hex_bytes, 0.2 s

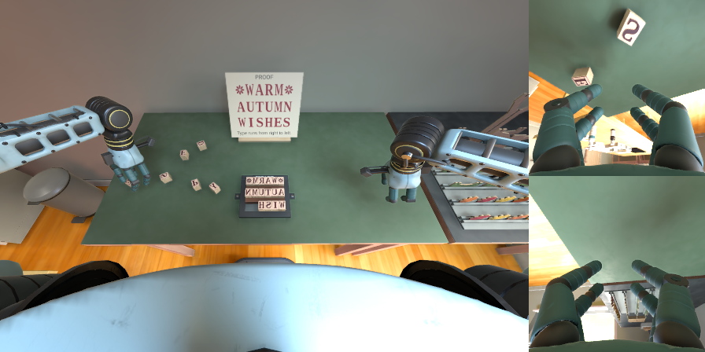R 381 467 223, 39 92 -4, 12 -1 99, 39, tips 18 -27 131, 19 27 131, -19 28 131, -19 -27 131. L -417 498 268, -21 92 -33, 84 0 -55, 39, tips 18 28 131, 19 -28 131, -19 -28 131, -19 28 131. Base. Head 0 60. Camera 586, 0 87 50, 100 0 0

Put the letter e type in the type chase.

800800800800800800A5C8008008008008008008008008008008008007A565C8A277D7FD6E4A66800800800800800800800800800800800800800800800800800
